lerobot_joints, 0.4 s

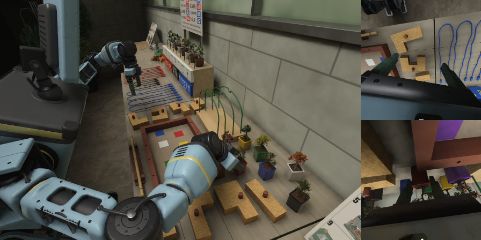R joints 120 45 -95 92 -120 55 -131, 694 -241 55, 64 10 -76, -15 99 0, 43. L joints 142 69 -86 119 109 -106 32, 411 333 189, 0 -1 -100, 36 93 -1, 110. Torso joints 356. Base. Camera 385 -657 601, 21 80 -56, 95 -30 -8
{"right_j1.pos": 120.4, "right_j2.pos": 44.6, "right_j3.pos": -95.3, "right_j4.pos": 91.7, "right_j5.pos": -119.9, "right_j6.pos": 54.7, "right_j7.pos": -130.8, "right_grip.pos": 39, "left_j1.pos": 141.6, "left_j2.pos": 68.8, "left_j3.pos": -86.4, "left_j4.pos": 118.7, "left_j5.pos": 108.7, "left_j6.pos": -105.6, "left_j7.pos": 31.5, "left_grip.pos": 100, "t1.pos": 356.2, "forward.pos": 0.0, "left.pos": 0.0, "turn_left.pos": 0.0}

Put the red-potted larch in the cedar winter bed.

{"right_j1.pos": 120.9, "right_j2.pos": 44.7, "right_j3.pos": -95.1, "right_j4.pos": 91.9, "right_j5.pos": -119.3, "right_j6.pos": 55.2, "right_j7.pos": -131.2, "right_grip.pos": 29, "left_j1.pos": 141.6, "left_j2.pos": 68.9, "left_j3.pos": -86.4, "left_j4.pos": 118.8, "left_j5.pos": 108.7, "left_j6.pos": -105.6, "left_j7.pos": 31.5, "left_grip.pos": 100, "t1.pos": 356.2, "forward.pos": 0.0, "left.pos": 0.0, "turn_left.pos": 0.0}
